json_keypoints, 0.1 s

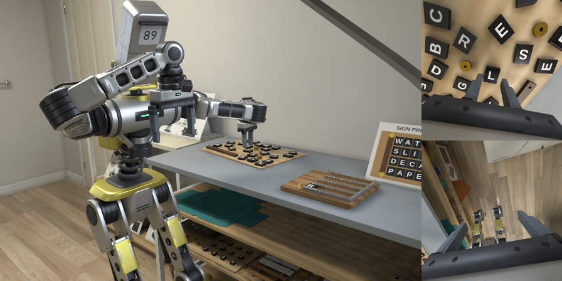R 385 -120 307, 0 0 -100, 0 -100 0, 110. L -12 676 48, 0 0 -100, 8 -100 0, 40. Base. Camera 1125 -717 519, -69 68 -24, 71 70 -4
{"right": {"points": [385.5, -119.6, 426.9, 385.5, -54.5, 307.0, 385.4, -184.5, 306.9]}, "left": {"points": [-12.2, 676.2, 168.4, -9.4, 645.9, 48.5, -14.2, 705.6, 48.3]}, "base": [0.0, 0.0, 0.000]}

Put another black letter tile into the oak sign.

{"right": {"points": [385.5, -120.1, 426.9, 385.6, -55.0, 306.9, 385.4, -185.0, 306.9]}, "left": {"points": [-10.5, 675.1, 162.4, -8.4, 645.4, 42.4, -13.3, 705.1, 42.4]}, "base": [0.1, -0.1, 0.000]}
